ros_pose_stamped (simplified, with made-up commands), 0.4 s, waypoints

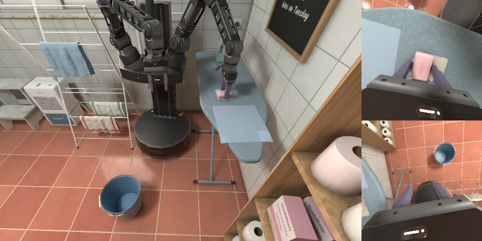R 461 159 1005, 10 3 -99, 26 -97 0, 60. L 310 506 903, 1 0 -100, -98 -22 -1, 64. Camera 1143 380 1467, -71 -11 -70, -16 99 -1
right_pose: {position: {x: 0.4612, y: 0.1587, z: 1.0050}, orientation: {x: -0.990, y: -0.131, z: -0.053, w: 0.009}}
right_gripper: {position: 0.0597}
left_pose: {position: {x: 0.3105, y: 0.5056, z: 0.9035}, orientation: {x: -0.781, y: 0.624, z: -0.002, w: 0.002}}
left_gripper: {position: 0.0636}

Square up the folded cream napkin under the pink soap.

right_pose: {position: {x: 0.4612, y: 0.1587, z: 1.0051}, orientation: {x: -0.990, y: -0.131, z: -0.053, w: 0.009}}
left_pose: {position: {x: 0.3127, y: 0.5101, z: 0.9372}, orientation: {x: -0.759, y: 0.651, z: -0.002, w: 0.002}}
left_gripper: {position: 0.0596}
